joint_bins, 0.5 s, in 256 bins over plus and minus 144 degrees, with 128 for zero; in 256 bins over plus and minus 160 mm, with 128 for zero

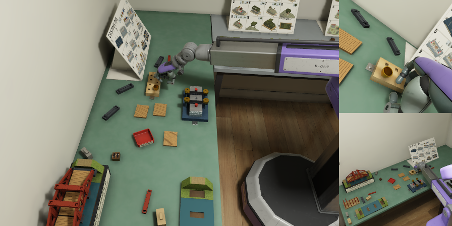R joints 16 78 239 3 -42 -4, 836 -203 54, -2 1 -100, 97 -22 -2, 7, tips 18 30 104, 18 66 105, 6 36 87, -9 31 78, -18 32 70. Torso joints 702. Base. Camera 758 807 975, 3 -66 -75, -100 -7 2

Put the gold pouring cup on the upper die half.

126 128 147 124 128 135 18 128 128 128 128 128 128 128 128 128 128 128 128 128 128 128 128 128 128 128
